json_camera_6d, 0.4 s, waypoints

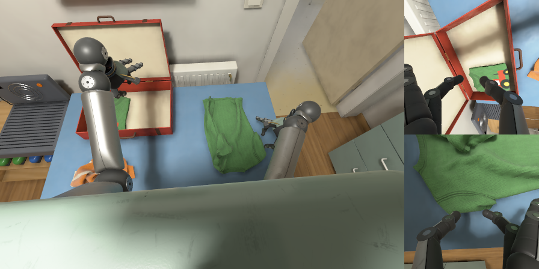R 288 22 819, -33 43 84, -10 -90 42, 41, tips 0 -30 145, 23 103 129, 0 29 146, -23 101 130. L -298 -187 707, -3 11 99, -35 93 -12, 30, tips 0 25 145, 23 -103 129, 0 -23 146, -23 -103 129. Base. Head -5 64. Camera 804, 0 -44 -90
{"right": {"position": [0.288, 0.022, 0.819], "rotation": [-0.939, -0.051, -0.339, -0.102, -0.903, 0.416], "gripper": 0.041, "thumb": [0.000, -0.030, 0.145], "index": [0.023, 0.103, 0.129], "middle": [0.000, 0.029, 0.146], "ring": [-0.023, 0.101, 0.130]}, "left": {"position": [-0.298, -0.187, 0.707], "rotation": [0.935, 0.354, -0.015, -0.354, 0.928, -0.116], "gripper": 0.030, "thumb": [0.000, 0.025, 0.145], "index": [0.023, -0.103, 0.129], "middle": [0.000, -0.023, 0.146], "ring": [-0.023, -0.103, 0.129]}, "base": [0.000, 0.000, 0.000], "head": [-0.083, 1.115]}

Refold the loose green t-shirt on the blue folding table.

{"right": {"position": [0.279, 0.036, 0.836], "rotation": [-0.934, -0.058, -0.354, -0.101, -0.904, 0.416], "gripper": 0.042, "thumb": [0.000, -0.031, 0.145], "index": [0.023, 0.103, 0.129], "middle": [0.000, 0.029, 0.146], "ring": [-0.023, 0.102, 0.130]}, "left": {"position": [-0.298, -0.187, 0.707], "rotation": [0.935, 0.354, -0.015, -0.354, 0.928, -0.116], "gripper": 0.030, "thumb": [0.000, 0.025, 0.145], "index": [0.023, -0.103, 0.129], "middle": [0.000, -0.024, 0.146], "ring": [-0.023, -0.103, 0.129]}, "base": [0.000, 0.000, 0.000], "head": [-0.083, 1.115]}
